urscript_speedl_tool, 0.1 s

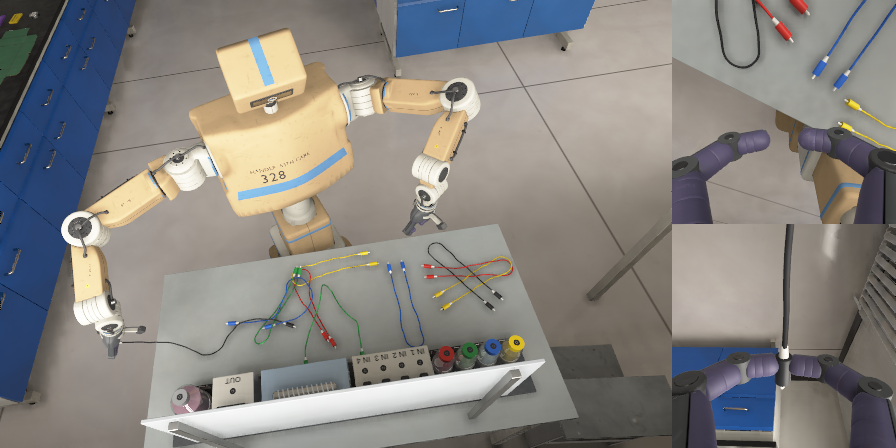R -794 1216 411, -39 92 -2, 7 1 -100, 6, tips 0 -12 128, 0 11 129. L 160 1140 737, -9 99 10, -77 0 -64, 21, tips 0 19 130, 0 -19 131. Base. Camera 1312, -7 83 56, 100 9 0

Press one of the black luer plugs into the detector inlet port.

speedl(in_tool([0.082, 0.009, -0.093, 0.24, 1.20, 0.77]), a=5) # right
rq_move(255) # right
set_thumb([0.000, 0.000, 0.000]) # right
set_index([0.000, 0.000, 0.000]) # right
speedl(in_tool([0.000, 0.000, 0.000, 0.00, 0.00, 0.00]), a=5) # left
rq_move(211) # left
set_thumb([0.000, 0.000, 0.000]) # left
set_index([0.000, 0.000, 0.000]) # left
set_base([0.000, 0.000, 0.00])
